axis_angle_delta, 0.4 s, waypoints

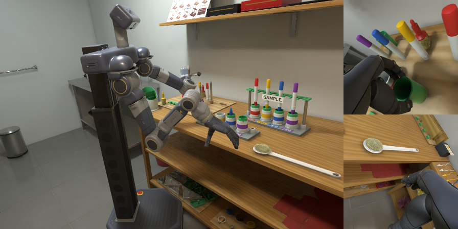R 481 -320 131, 0 0 -100, 100 0 0, 96, tips 15 -12 123, 21 106 124, 4 106 125, -13 107 122, -28 104 102. L 344 644 89, 0 -1 -100, -8 -100 1, 43, tips 15 -17 125, 24 -75 125, 6 -75 125, -10 -40 64, -21 -39 58. Base. Camera 389 -1161 602, -11 93 -36, 99 8 -9

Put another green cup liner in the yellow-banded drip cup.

right position: 0.0 0.0 0.0; rotation: 0.32 -0.88 0.35 0.1
left position: 0.3 -4.4 2.8; rotation: 0.01 0.06 -1.00 1.5; gripper: 2.8; thumb: 0.1 -1.8 -0.3; index: -0.1 1.1 -0.2; middle: 0.0 0.9 -0.2; ring: 0.0 0.0 -0.5; little: 0.1 0.0 -0.3
base: 0.0 0.0 0.0
